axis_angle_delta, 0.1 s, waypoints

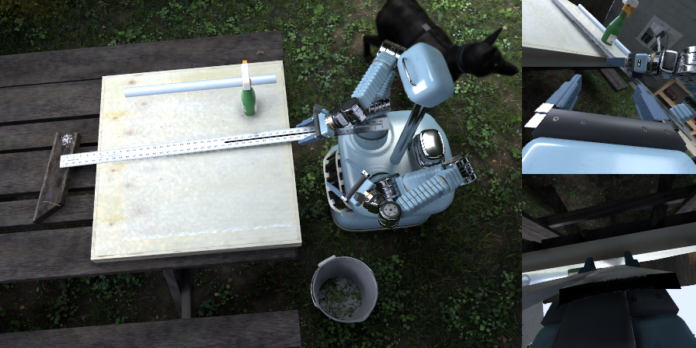R 413 54 813, 79 0 -61, 0 100 0, 55. L 302 234 841, 61 -78 -15, -69 -61 38, 94. Camera 550 877 2429, 1 -39 -92, -100 8 -5

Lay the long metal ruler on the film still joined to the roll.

right position: -0.2 -2.0 2.0; rotation: 0.06 1.00 -0.02 2.3; gripper: 4.5
left position: 0.0 0.0 0.0; rotation: 0.84 -0.54 0.11 0.1
